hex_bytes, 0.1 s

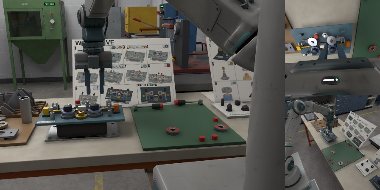R -151 224 875, -1 100 0, 99 1 14, 30. Base. Camera 358, 0 27 96, 100 1 0

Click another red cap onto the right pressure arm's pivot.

75A93A802800800800BA6800800800
